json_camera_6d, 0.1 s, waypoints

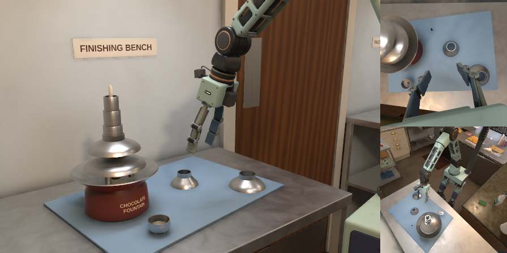R 32 41 975, -26 88 40, 57 -20 80, 79. Base. Camera 444, -1 -97 -24
{"arm": {"position": [0.032, 0.041, 0.975], "rotation": [-0.779, -0.434, 0.453, 0.573, -0.197, 0.796], "gripper": 0.079}, "base": [0.000, 0.000, 0.000]}

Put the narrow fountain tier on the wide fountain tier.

{"arm": {"position": [0.071, 0.057, 1.003], "rotation": [-0.777, -0.434, 0.456, 0.576, -0.198, 0.793], "gripper": 0.079}, "base": [0.000, 0.000, 0.000]}
